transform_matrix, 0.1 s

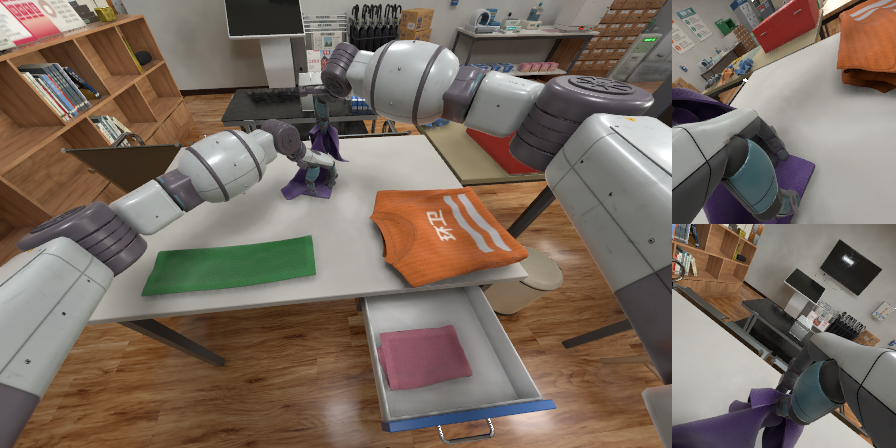R 991 -38 990, 17 3 -98, 97 16 17, 1, tips 21 46 154, 29 68 155, 5 67 155. L 866 -19 823, 0 1 -100, -57 82 1, 47, tips 21 -24 153, 30 -92 155, 6 -92 154. Base. Head -6 49. Camera 226 -8 1349, 66 -6 -75, -10 -100 0
right matrix: -0.167 0.971 0.172 0.991 0.986 0.164 0.030 -0.038 0.001 0.175 -0.985 0.990; gripper: 0.001; thumb: 0.021 0.046 0.154; index: 0.029 0.068 0.155; middle: 0.005 0.067 0.155
left matrix: -0.821 -0.571 -0.002 0.866 -0.571 0.821 0.007 -0.019 -0.002 0.007 -1.000 0.823; gripper: 0.047; thumb: 0.021 -0.024 0.153; index: 0.030 -0.092 0.155; middle: 0.006 -0.092 0.154
base: 0.000 0.000 0.000
head: -0.098 0.851

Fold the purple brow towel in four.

right matrix: -0.166 0.971 0.171 0.991 0.986 0.164 0.030 -0.037 0.001 0.174 -0.985 0.990; gripper: 0.000; thumb: 0.025 0.077 0.142; index: 0.029 0.050 0.147; middle: 0.006 0.055 0.150
left matrix: -0.821 -0.571 -0.002 0.866 -0.571 0.821 0.007 -0.019 -0.002 0.007 -1.000 0.819
head: -0.099 0.852
